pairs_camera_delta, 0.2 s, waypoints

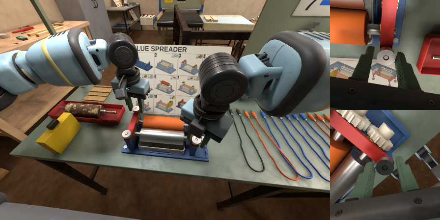R 96 89 360, 0 69 72, 77 46 -44, 35. L -110 -7 454, -1 70 72, -97 -19 17, 35. Base. Head 6 46. Camera 428, 0 -70 -72

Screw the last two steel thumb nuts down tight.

R: position x=+0 y=+0 z=+0 rotation rx=+0.1 ry=-35.6 rz=-38.0 | L: position x=+0 y=+0 z=-1 rotation rx=+0.3 ry=-36.3 rz=-37.3 | base forward=+0 left=+0 turn_left=+0.0 | head pan=-0.3 tilt=+0.0
